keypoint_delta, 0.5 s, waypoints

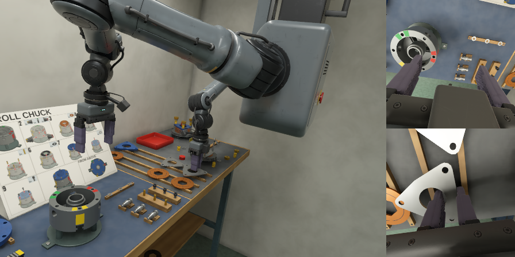R 79 487 1090, 1 100 0, 47 0 88, 23. L -249 302 749, 0 100 0, 48 0 88, 94. Base. Camera 1376, 4 28 96, 99 -14 0

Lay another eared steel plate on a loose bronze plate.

R453483422521500505477500495 L499499499501501500501501500 B500500500
